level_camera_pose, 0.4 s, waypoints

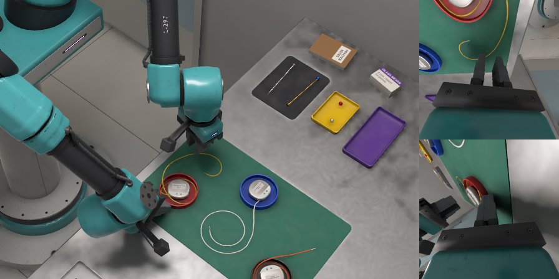R -35 1303 754, 54 67 51, -48 74 -46, 0. L 43 1263 893, 0 100 1, -61 -1 79, 18. Camera 2121, 4 81 58, 100 -5 0
R491826439554567551452574454000 L511816473500600501439499579018

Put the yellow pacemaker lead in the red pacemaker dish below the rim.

R492826439554567550451574454000 L512816474499600500414499552018
